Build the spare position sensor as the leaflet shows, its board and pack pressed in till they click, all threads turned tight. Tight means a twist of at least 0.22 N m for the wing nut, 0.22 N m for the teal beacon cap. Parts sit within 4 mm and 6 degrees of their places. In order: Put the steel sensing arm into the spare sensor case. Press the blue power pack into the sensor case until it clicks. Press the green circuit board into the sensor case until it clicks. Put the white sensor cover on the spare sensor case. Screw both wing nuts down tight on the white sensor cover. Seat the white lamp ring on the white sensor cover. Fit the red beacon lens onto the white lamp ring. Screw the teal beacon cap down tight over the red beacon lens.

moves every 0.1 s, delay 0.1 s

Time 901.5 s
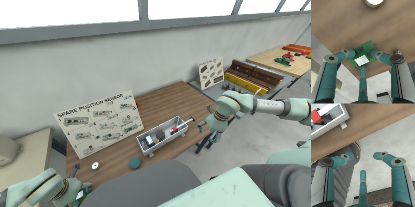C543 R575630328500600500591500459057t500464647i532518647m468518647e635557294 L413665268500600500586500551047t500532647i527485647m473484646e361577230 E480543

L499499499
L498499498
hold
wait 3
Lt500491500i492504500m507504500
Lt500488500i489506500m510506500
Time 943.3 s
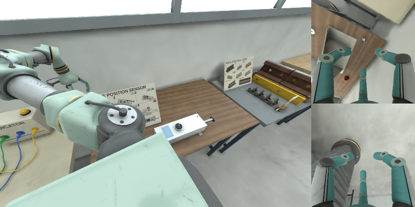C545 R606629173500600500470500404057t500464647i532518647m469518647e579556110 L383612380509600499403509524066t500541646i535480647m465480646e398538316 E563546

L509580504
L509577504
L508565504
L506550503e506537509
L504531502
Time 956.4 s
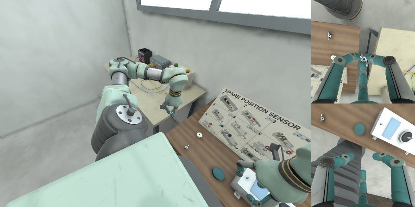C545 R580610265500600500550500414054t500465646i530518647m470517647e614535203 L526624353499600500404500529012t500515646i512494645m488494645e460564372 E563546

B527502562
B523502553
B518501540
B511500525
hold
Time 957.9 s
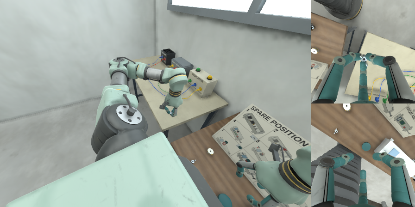C545 R580610264500600500551500414054t500465646i530518647m470517647e617535207 L526624353500600500404500529012t500515646i512494645m488494645e458564371 E563546

E470500
E439500
E405500
E377500
E358500
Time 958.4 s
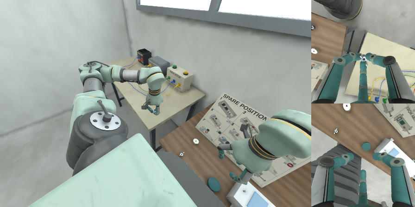C545 R569610285500600500572500431054t500465646i530518647m470517647e620535239 L492624355500600500400500502012t500515646i512494645m488494645e422564354 E547546

E351500
E356500
E372500
E398500
E433500
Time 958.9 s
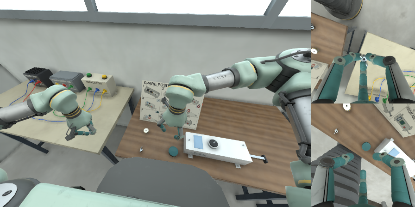C545 R516610317500600500600500498054t500465646i530518647m470517647e585535318 L412624316500600500425500433012t500515646i512494645m488494645e361564268 E504546

hold
hold
hold
hold
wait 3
R501502499 L501501499
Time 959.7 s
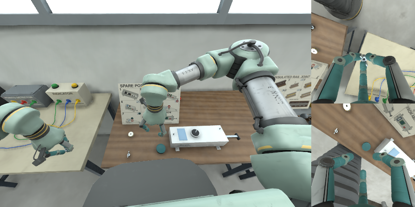C545 R502610318500600500599500516054t500465646i530518647m470517647e569535331 L400624299500600500438500422012t500515646i512494645m488494645e358564243 E494546

R501508499e499510500 L501508499e500511502
R501518499e499520500 L501518499e500521502
R501528499e499529500 L502527499e500530502
R501533499e499534501 L501532499e500534502
R501532499e499533501 L501532500e501533502
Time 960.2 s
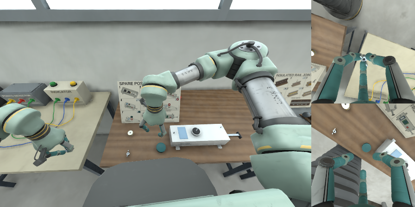C545 R502611318500600500599500516054t500465646i530518647m470517647e568534331 L400625299500600499438500422012t500515646i512494645m488494645e358562243 E494546

R502528499e500530501 L501528499e500529502
R502523498e500526500 L501523499e500526502
R502516498e500520499 L501515499e500523502
hold
R501502499
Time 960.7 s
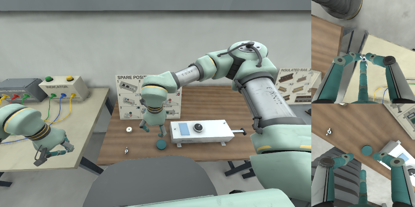C545 R502611318500600500599500516054t500465646i530518647m470517647e568535331 L399625299500600500438500422012t500515646i512494645m488494645e358563243 E494546

hold
hold
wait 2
R490503496500502500500
R477507492500504500500
R458512486500506500500
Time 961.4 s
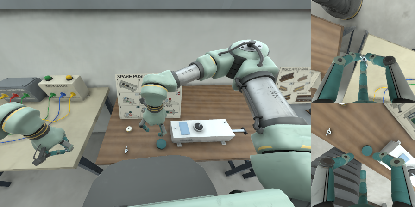C545 R501611318500600500599500515054t500465646i530518647m470517647e568535331 L399624299500600500438500422012t500515646i512494645m488494645e358564243 E494546

R443517482500508500500
R432520479500510500500
R428524477500511501500
R432531478500510501500
R442538480500509501500
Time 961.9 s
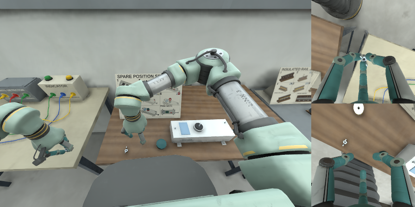C545 R479618312501600500600499504054t500465646i530518647m470517647e544542333 L399624299500600500438500422012t500515646i512494645m488494645e358564243 E494546

R460540486
R477537491501504501500
R491525496 L502499499
R498513498
R500504499500500501500
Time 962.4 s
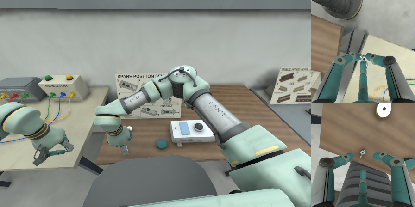C545 R463632307501600500600499495054t500465646i530518647m470517647e526554329 L400624299500600500438500422012t500515646i512494645m488494645e358564243 E494546

hold
hold
R501499499
hold
hold
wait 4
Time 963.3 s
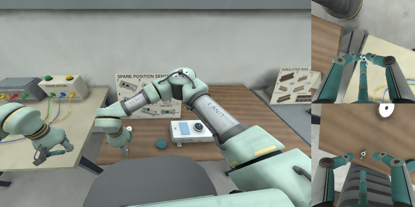C545 R462634307500600500600500495054t500465646i530518647m470517647e526555329 L400624299500600500438500422012t500515646i512494645m488494645e358564243 E494546

hold
hold
R501498498
hold
hold
R501499499
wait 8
R501506499t500508500i493496500m505497500
R501515499t500510500i491494500
R502525499t500504500i496497500m505497500
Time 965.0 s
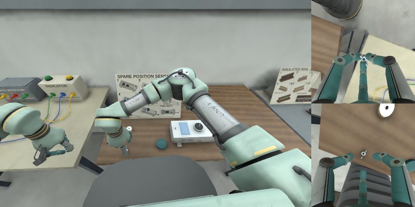C545 R462634306500600500600500495051t500467646i529517647m471517647e526556329 L400624299500600500438500422012t500515646i512494645m488494645e358564243 E494546

R502531499t500504501i496497500m505497500
R502530499t500501500i498499499m502499499
R501525499t500505499i493496498m506497498
R501515500t500502499i498499499m503498499
R501507499t500505498i495497498m506497498
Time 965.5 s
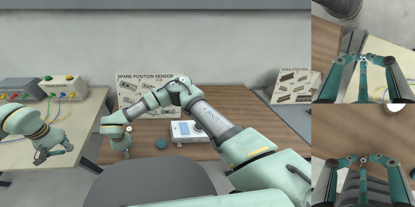C545 R462645306500600500600500495034t500475646i521512646m478513646e525563328 L400624299500600500438500422012t500515646i512494645m488494645e358564243 E494546

Rt500499501i502501501m500500501
R502500499500501500500
hold
Rt500499500
Rt500505500i493496500m504498500
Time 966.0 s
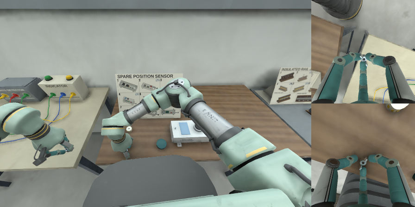C545 R462647306500600500600500495031t500476647i521512646m480512646e525565328 L400624299500600500438500422012t500515646i512494645m488494645e358564243 E494546

Ri491495500
Rt500505500i496498500m504497500
Rt500505500i496498500m504497500
Rt500505500m504498500
Rt500502499i498499499m502499499
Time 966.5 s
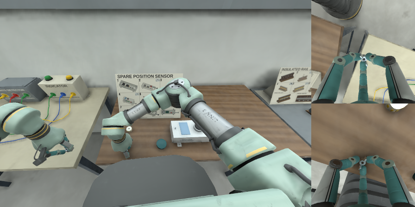C545 R462647306500600500600500495019t500482647i514508647m484509647e525565328 L400624299500600500438500422012t500515646i512494645m488494645e358564243 E494546

Rt500504498i494496497m506497497
Rt500507496i491494495m509494495
Rt500508496i490494495m509494495
Rt500508496i492495496
hold
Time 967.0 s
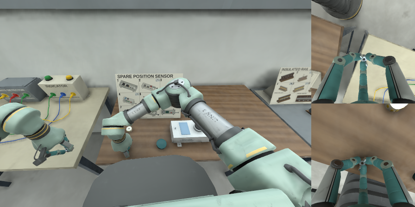C545 R462647306500600500600500495011t500485646i510506645m488507645e525565328 L400624299500600500438500422012t500515646i512494645m488494645e358564243 E494546

Rm507494496
hold
hold
R502486499
R505473500500499500500 L503498499
R517458503500498500500 L514498502500503500500
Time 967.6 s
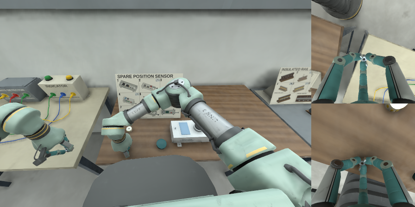C545 R462647306500600500600500495011t500485646i510506645m488507645e525565328 L400624299500600500438500422012t500515646i512494645m488494645e358564243 E494546

R532452506500496500500 L528497505500506500500
R552456511500494500500 L549497511500511500500
R567465515500493500500i494495496m506493496 L565497515500515500500
R578474518500492500500 L577496518500517500500
R582479519500491500500 L583496519500518500500
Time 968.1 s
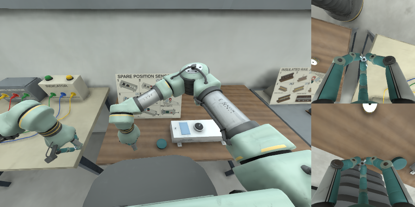C545 R476631310500600500600500500011t500485646i510506645m488507645e540551333 L412624302500600499431500428012t500515646i512494645m488494645e362570256 E494546

R583481519500491500500 L585496519500519500500e549517587
R582482518500491499500 L585496519501520500500
R582483517500491499500 L584496519501520500500
R582483517500490499500 L585496518501519500500
R583483518500490500500 L585496519500519500500
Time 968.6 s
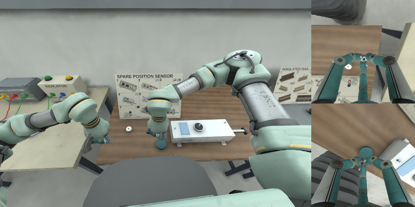C545 R509623318500600500599500513011t500485646i510506645m488507645e574542331 L445623310500600500414500449012t500515646i512494645m488494645e380578289 E494546

R583483518500491500500 L586496519500519500500
R583483518500491500500 L586496519500520500500
R582483518500491499500 L585496519501520500500
R582483518500491499500 L584496519501519499500
R582483518500491499500 L584496519501519499500
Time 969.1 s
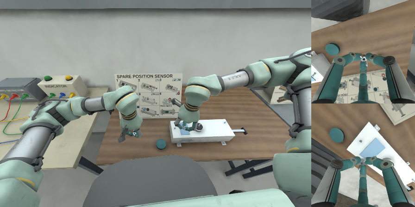C545 R542617326499600500597501526011t500485646i510506645m488507645e607535315 L479622319499600499403499474012t500515646i512494645m488494645e411577313 E494546

R581483518500490500500 L583496518500519499500
R581483518500490499500t500509496i495495497m506493496 L583496518501519499500
R581483518500490499500e539511450 L580498518501519499500
R580484518500490499500e532515456 L575500517501518499500
R577490517500491499500e526521463 L559506513501514499500
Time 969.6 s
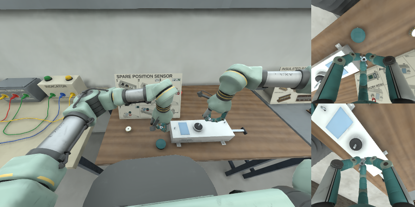C545 R575610334499600500593501538011t500485646i510506645m488507645e629536292 L513621327500600500400500500012t500515646i512494645m488494645e444572322 E494546

R572499516500491499500 L541509509501510499500e542493498
R558518513500493499500 L521509505e522497498
R542534509500495499500
R525542505501497499500 L501501500
R512540502501498499500
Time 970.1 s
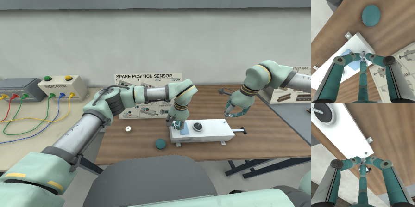C545 R601613340499600500588501547011t500485646i510506645m488507645e637543280 L529624331500600500401500514012t500515646i512494645m488494645e459570321 E494546

R505528500 L499499498500500500500
R501514499
hold
Ri496495497m505492496 L499498499
hold
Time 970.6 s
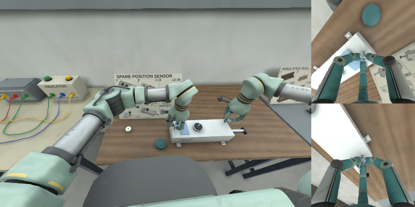C545 R605624341500600500587500549011t500485646i510506645m488507645e637547280 L530624331500600500401500514012t500515646i512494645m488494645e460570321 E494546

hold
hold
hold
R497498498 L498499499
hold
hold
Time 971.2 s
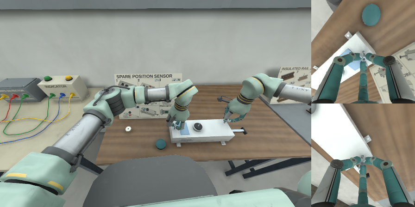C545 R605624341500600500587500549011t500485646i510505645m487506645e637547280 L530624331500600500401500514012t500515646i512494645m488494645e460570321 E494546

hold
Ri497495498
hold
hold
hold
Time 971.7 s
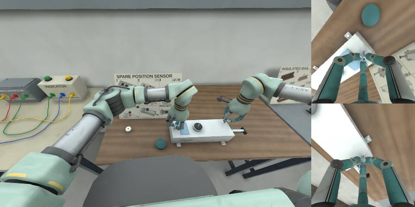C545 R605624341500600500587500549011t500485646i510505645m488506645e637547281 L529624331500600500401500514012t500515646i512494645m488494645e460570321 E494546

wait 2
L499499498
L498501497
L498503497
L498504497
L499505498
L499505498
L499505499
